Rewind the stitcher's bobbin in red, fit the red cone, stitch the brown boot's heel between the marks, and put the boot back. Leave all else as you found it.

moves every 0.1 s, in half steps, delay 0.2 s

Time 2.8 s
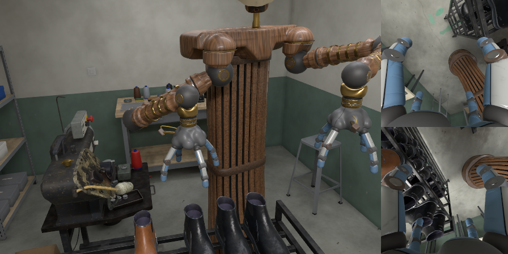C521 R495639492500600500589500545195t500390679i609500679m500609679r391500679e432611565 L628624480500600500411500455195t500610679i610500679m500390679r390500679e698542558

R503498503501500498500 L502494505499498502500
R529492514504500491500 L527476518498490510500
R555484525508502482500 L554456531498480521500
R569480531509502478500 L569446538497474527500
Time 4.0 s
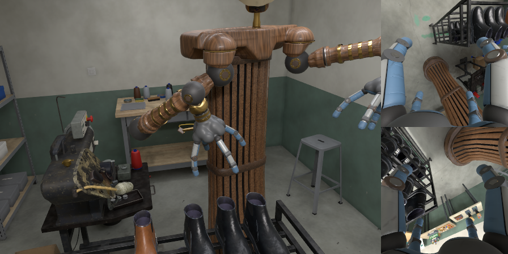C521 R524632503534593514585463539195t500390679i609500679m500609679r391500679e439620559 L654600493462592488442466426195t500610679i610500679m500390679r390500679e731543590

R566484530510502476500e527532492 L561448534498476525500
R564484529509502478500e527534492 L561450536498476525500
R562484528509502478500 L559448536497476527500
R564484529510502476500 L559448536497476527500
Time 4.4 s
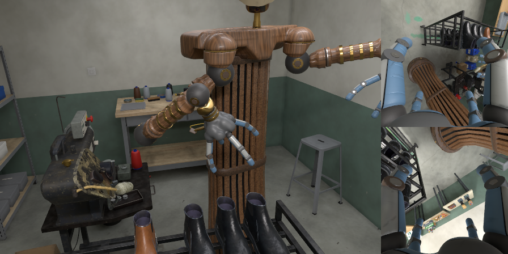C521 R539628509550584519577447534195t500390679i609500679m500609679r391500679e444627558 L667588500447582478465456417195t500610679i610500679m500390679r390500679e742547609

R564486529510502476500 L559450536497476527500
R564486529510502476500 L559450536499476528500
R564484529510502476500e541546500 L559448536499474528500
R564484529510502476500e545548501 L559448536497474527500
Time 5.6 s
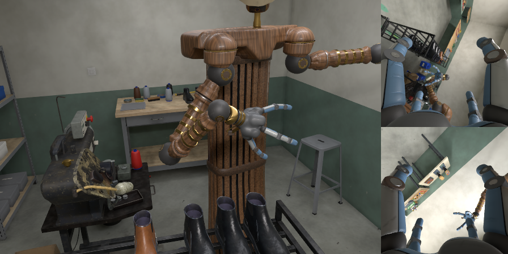C521 R583618526585543530541410514195t500390679i609500679m500609679r391500679e469655562 L706554519433541438544455422195t500610679i610500679m500390679r390500679e751563658

R562486528510502476500 L553448533497476527500
R563486526510504476500 L553448533495476526500
R560488527509504478500 L551448532495476526500
R559488529509504478500 L551448534497474527500
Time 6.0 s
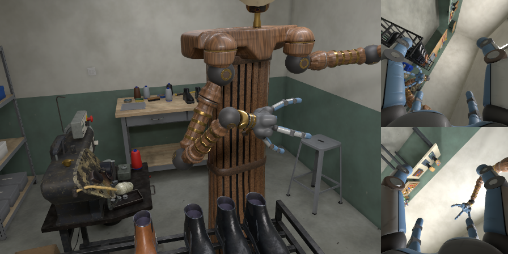C521 R598614532591525532524403507195t500390679i609500679m500609679r391500679e484666568 L719542526439527425566465434195t500610679i610500679m500390679r390500679e750566671

R560486527509502478500 L551446534498474525500
R560484527509502478500 L549446533496474524500
R560486527511502479500 L550448532495476526500
R560488527511504479500 L550448532495476526500
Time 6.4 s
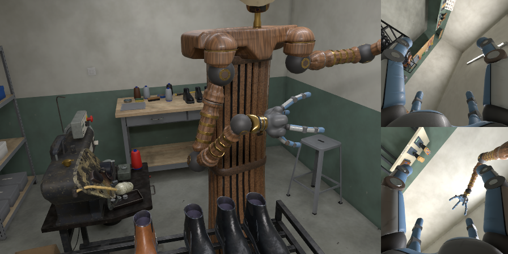C521 R613610538595507531507400500195t500390679i609500679m500609679r391500679e501675579 L732530533451515414583479449195t500610679i610500679m500390679r390500679e746566683

R560488527509504478500 L550446532498474525500
R560488527509502478500e492500510 L548446531498474525500
R556490528510502480500 L544450529496476524500
R532496518507502488500 L526468520496484516500
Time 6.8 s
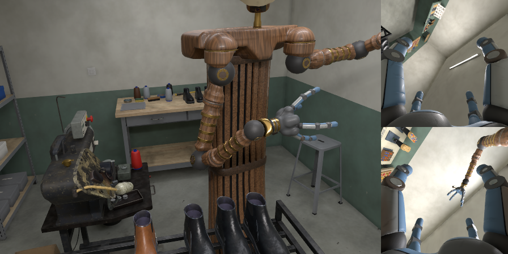C521 R627607543595488529490401492195t500390679i609500679m500609679r391500679e505677586 L745519539466505406594496466195t500610679i610500679m500390679r390500679e742562694

R508500506502502496500
R496500498
hold
hold
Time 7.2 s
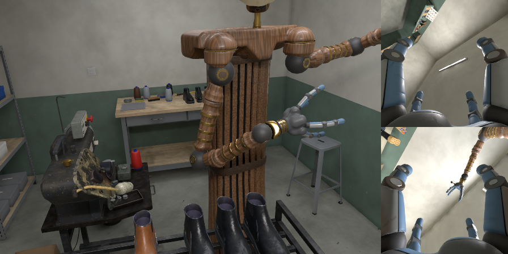C521 R634605546594480527483402489195t500390679i609500679m500609679r391500679e504677586 L750513542475500403597505475195t500610679i610500679m500390679r390500679e739558700

hold
R494498504
R493498506 L493496506
L491496505
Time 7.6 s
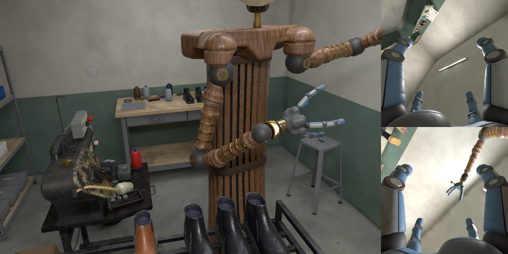C521 R634605546594481527483402489195t500390679i609500679m500609679r391500679e504677586 L750513542475500403597505475195t500610679i610500679m500390679r390500679e739558700

hold
hold
hold
hold
hold
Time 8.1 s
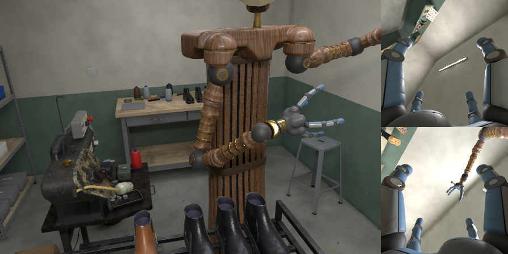C521 R634605546594481527483402489195t500390679i609500679m500609679r391500679e504677586 L750513542475500403597504475195t500610679i610500679m500390679r390500679e739558700

R497498503
R497498503501500498500 L495496502
R499498502503500499500
R502496501503498499500e521506507
R501496503503498499500e527508507
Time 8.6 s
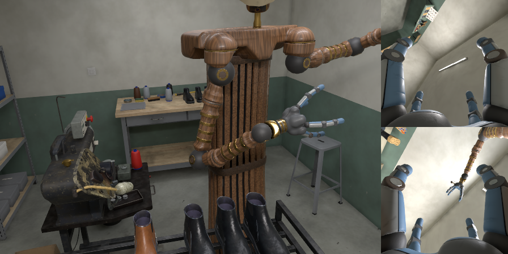C521 R634605546594480527483402488195t500390679i609500679m500609679r391500679e503677586 L750513543475500403597504475195t500610679i610500679m500390679r390500679e739558700

R504494502503500497500e523506507
R505494504503498497500e524506506
R503492503503498497500e526506505
R506492502503498497500e530506506
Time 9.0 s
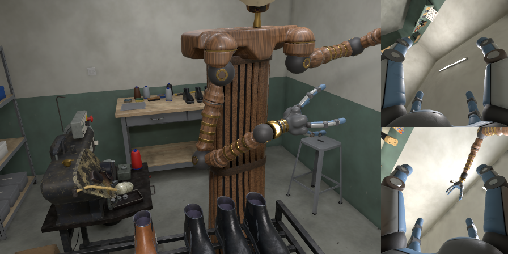C521 R635604547594478527481403485195t500390679i609500679m500609679r391500679e507678588 L750513542475500403597504475195t500610679i610500679m500390679r390500679e739558700

R506490502503498497500e533506505
R507490503503498497500e534506506
R510488502503498497500e537506505
R510486502503496497500e540504504
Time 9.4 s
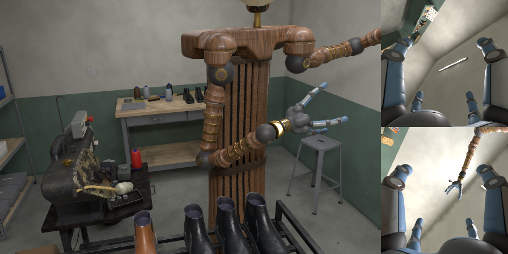C521 R637602547593475529480404483195t500390679i609500679m500609679r391500679e512679589 L750513542475500403597504475195t500610679i610500679m500390679r390500679e739558700

R510484502503496497500e542504503
R510482502504496495500e543506501
R512478503504496495500e546504498
R513476501503496497500e550502495
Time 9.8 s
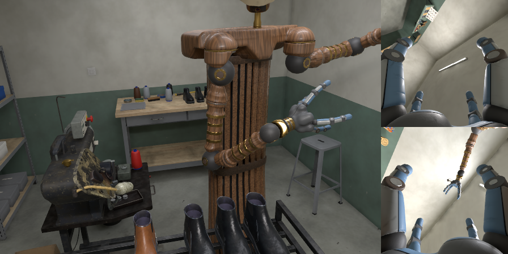C521 R640599547591472530478405479195t500390679i609500679m500609679r391500679e520680590 L750513542475500403597504475195t500610679i610500679m500390679r390500679e739558700

R513474499502496496500e551500493
R513474499502496496500e552500489
R513472499500494496500
R513468499500494496500
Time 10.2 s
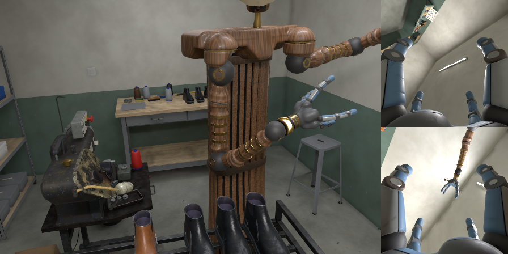C521 R644594547589469533476406476195t500390679i609500679m500609679r391500679e530680589 L750513542475500403597504475195t500610679i610500679m500390679r390500679e739558700

R515466500500494496500
R513466499497496497500e551492476
R512464498496496498500e549490471
R511460494496494498500e551488465
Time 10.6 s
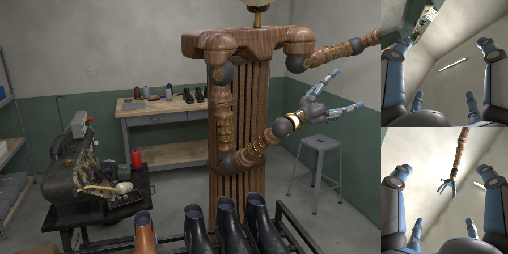C521 R648587547587467537474407476195t500390679i609500679m500609679r391500679e541680586 L750513542475500403597504475195t500610679i610500679m500390679r390500679e739558700

R512460496494494498500e551486461
R510462496492494499500e548486457
R509462495492494499500e546484452
R509462493491496501500e541480448
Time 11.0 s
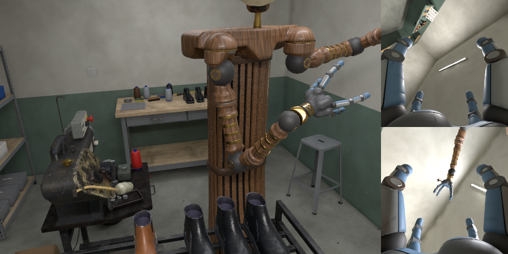C521 R651579546585467542474406478195t500390679i609500679m500609679r391500679e551678579 L750513542475500403597504475195t500610679i610500679m500390679r390500679e739558700

R508462492490496502500e538476445
R508464492488496504500e536474441
R506468492487496505500e531472437
R504470491486496507500e525470435
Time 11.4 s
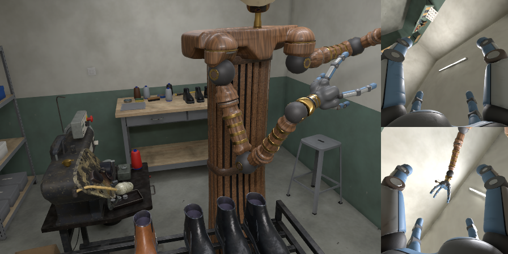C521 R654572544583471547476404484195t500390679i609500679m500609679r391500679e560674568 L750513542475500403597504475195t500610679i610500679m500390679r390500679e739558700

R502472490485498509500e520468432
R503474488485498509500e514466430
R502480486485500511500e507462427
R501484483483500515500e501460425
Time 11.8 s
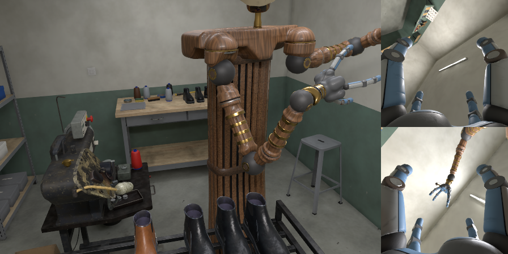C521 R656566542584482552482402494195t500390679i609500679m500609679r391500679e565667554 L750513542475500403597504475195t500610679i610500679m500390679r390500679e739558701

R500488480482502516500e497458425
R496494479482502516500e490456424
R495498476483502519500e482454425
R494500474483504519500e477450425
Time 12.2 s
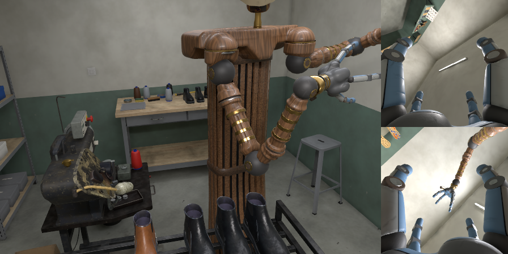C521 R657564538585498553493400506195t500390679i609500679m500609679r391500679e565659538 L750513542475500403597504475195t500610679i610500679m500390679r390500679e739558701

R490500472484506522500e471446425
R488500471485508524500e466444425
R486498470486510522500e463438428
R483496473489512521500e459438433
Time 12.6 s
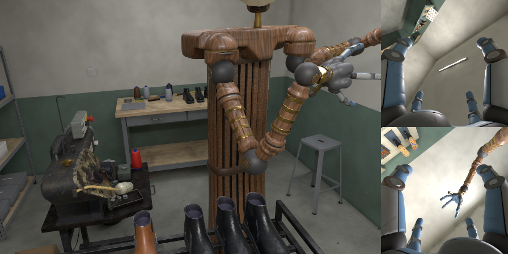C521 R656565531585517549510402518195t500390679i609500679m500609679r391500679e559649522 L750513542475500403597504475195t500610679i610500679m500390679r390500679e739558701

R481492477491512522500e457436437
R482490481493512521500e458432441
R482490486496514520500e455434447
R481492488497514518500e455434451
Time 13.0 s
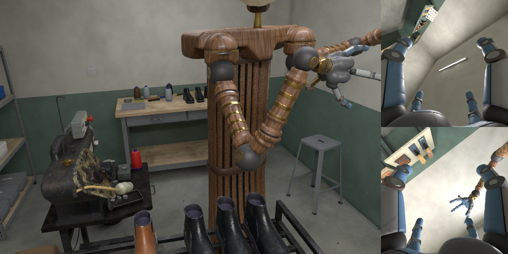C521 R654565525585535540528407523195t500390679i609500679m500609679r391500679e550635507 L750513542475500403597504475195t500610679i610500679m500390679r390500679e739558701

R482492490498516516500e453434457
R482492490499516517500e453432461
R480494490499516517500e454434465
R480500491499516517500e454434470
